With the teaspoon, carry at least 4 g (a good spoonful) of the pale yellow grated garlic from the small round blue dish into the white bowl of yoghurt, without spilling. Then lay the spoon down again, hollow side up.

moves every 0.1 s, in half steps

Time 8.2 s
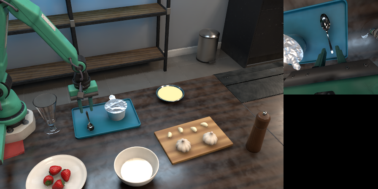C537 R438693480500600500406500466030

hold
R500502500
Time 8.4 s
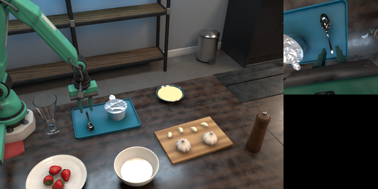C537 R438693480500600500406500466030

R500514500500502500500
R500528500500504500500
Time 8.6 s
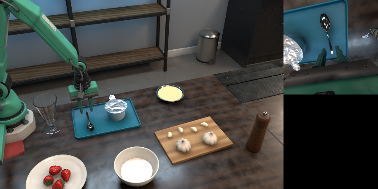C537 R439694480500600500406500467030

R500536500
R500538500500504500500
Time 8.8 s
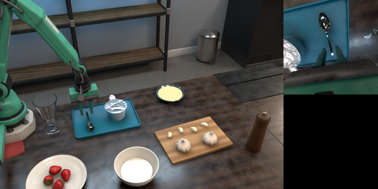C537 R439697480500600500405500468030

R500530500
R500524500
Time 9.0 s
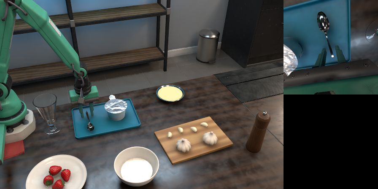C537 R439700480500600500405500469030

hold
hold
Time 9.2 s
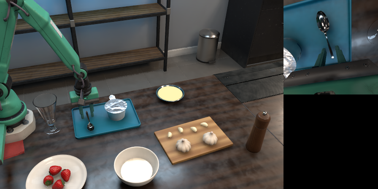C537 R439701480500600500405500469030

hold
R500500500500500500470
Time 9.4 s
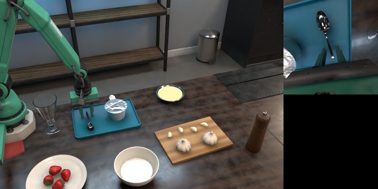C537 R439701480500600500405500469030

hold
hold
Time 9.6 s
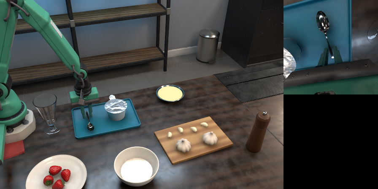C537 R439701480500600500405500469008

hold
hold
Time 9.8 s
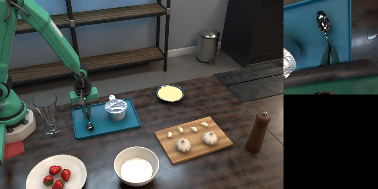C537 R439701480500600500405500469007

hold
hold
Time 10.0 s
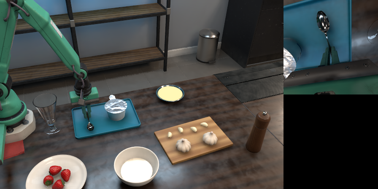C537 R439701480500600500405500469007

hold
R500486500500498500500
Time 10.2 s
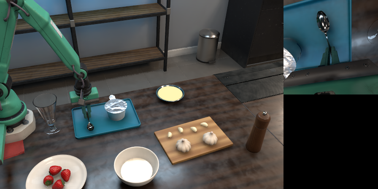C537 R439701480500600500405500469007

R503468500500496500500
R508436501500490500500
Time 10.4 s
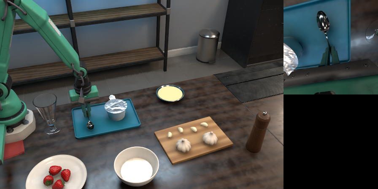C537 R439698480500600500405500468007

R520412502500484500500
R546404504500472500500
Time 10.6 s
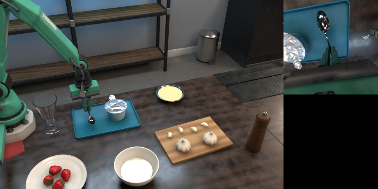C537 R441690480500600500407500463007

R578414506500462500500
R607444508500452500500
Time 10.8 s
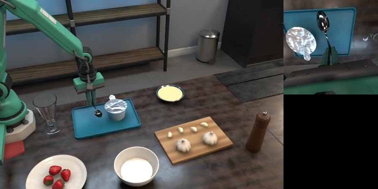C537 R447683481500600500412500452007

R629472509500448500500
R640492511500446500500
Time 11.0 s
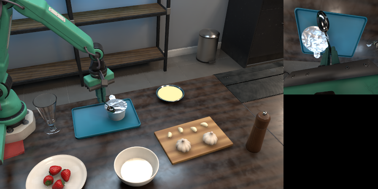C537 R459681482500600500421500439007

R644500510500444500500
R647500510500444500500
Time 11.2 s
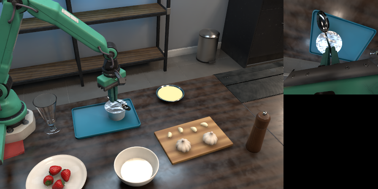C537 R471681482499600500432499427007

R649500509502444499500
R649500509500444497500
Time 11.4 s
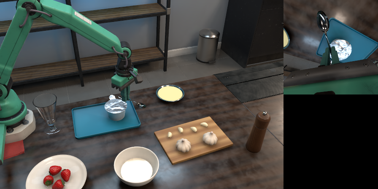C537 R483680483499600500445499416007

R646502506500444497500
R639502506500446497500
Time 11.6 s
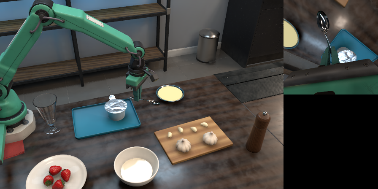C537 R496680484499600500460500409007

R632502504502450499500
R620510505500454500500
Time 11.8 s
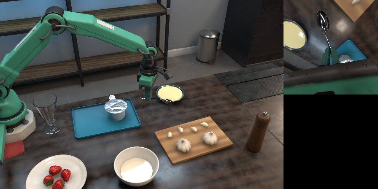C537 R507681484499600500474500404007

R609524504500460500500
R596542504500466497500
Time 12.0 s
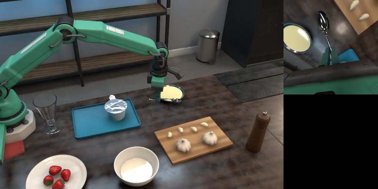C537 R516683485499600500485500401007

R575568502500474497500
R551588501500482497500
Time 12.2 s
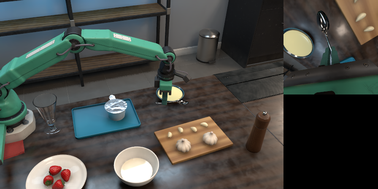C537 R522688485499600500493500400007

R531590501
R517578499
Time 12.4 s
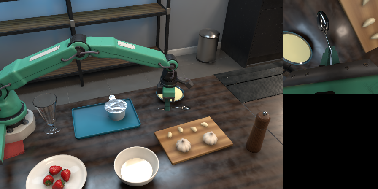C537 R525696485500600500496500400007

R508552501500498500500
R503530500
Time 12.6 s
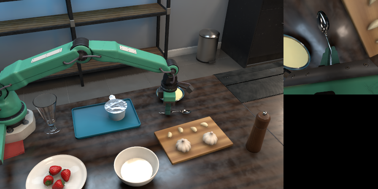C537 R525701485500600500496500400007

hold
hold
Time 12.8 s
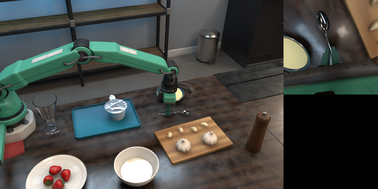C537 R525702485500600500496500400007

hold
R500500500
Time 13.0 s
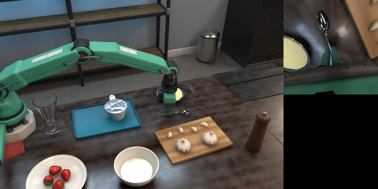C537 R525702485500600500496500400007

hold
hold
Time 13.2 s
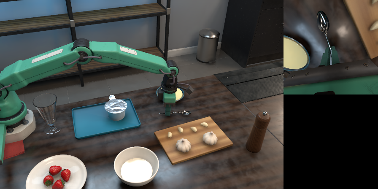C537 R525702485500600500496500400007

R500500500500500500513
hold
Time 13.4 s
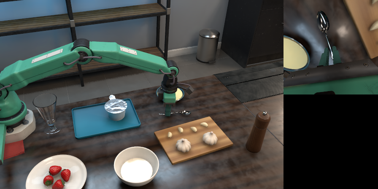C537 R525702485500600500496500400020

hold
hold
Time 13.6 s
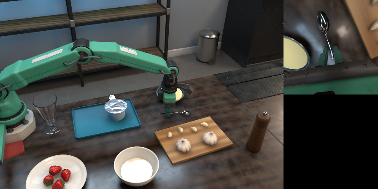C537 R525702485500600500496500400020

R503500500501500492500
R510498500502500480500
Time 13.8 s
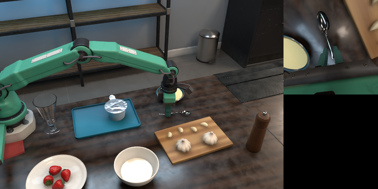C537 R526702485502600500496500400020

R516496501505500464500
R522494498508502451500
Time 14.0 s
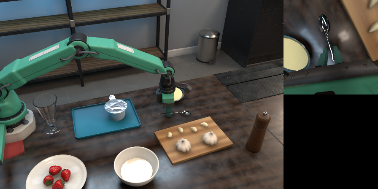C537 R527702485509600501496502400020

R522492498507502441500
R523492497508502438500
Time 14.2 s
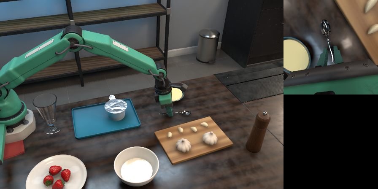C537 R529701485530595504496505400020

R524492499508500435500
R522494498507500444500
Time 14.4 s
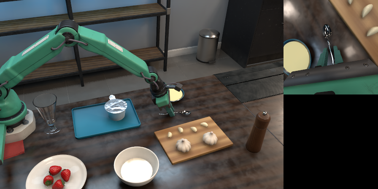C537 R531701485547588506497508400020

R517494499506500455500
R510496500504500469500
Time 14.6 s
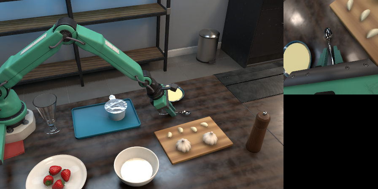C537 R532700484557582507498510400020

hold
hold
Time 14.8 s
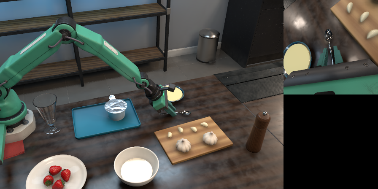C537 R533700484561579508499510401020

hold
hold
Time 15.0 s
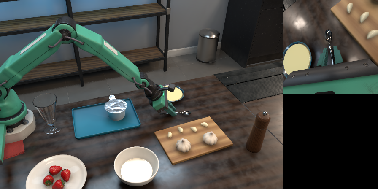C537 R533700484562578508499510401020

R500500500500500500480
hold
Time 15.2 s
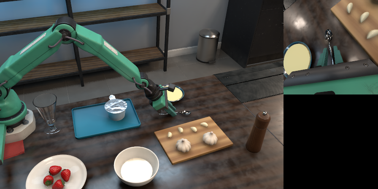C537 R533700484561578508499510401017

hold
hold
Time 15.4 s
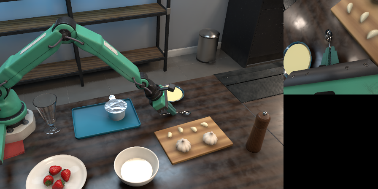C537 R533700484562578508499510401005

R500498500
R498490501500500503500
